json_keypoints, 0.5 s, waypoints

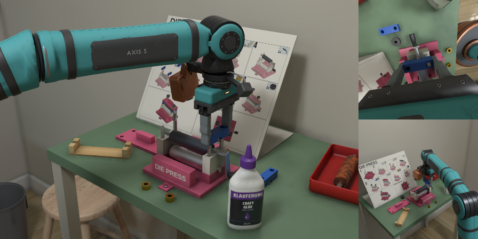R 590 -446 132, 0 0 -100, -97 26 0, 68. Camera -274 -767 578, 82 40 -41, 43 -90 -1
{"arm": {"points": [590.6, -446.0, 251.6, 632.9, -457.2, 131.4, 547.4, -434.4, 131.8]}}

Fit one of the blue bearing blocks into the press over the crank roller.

{"arm": {"points": [589.7, -445.5, 236.5, 627.5, -455.5, 116.6, 552.5, -435.4, 116.5]}}
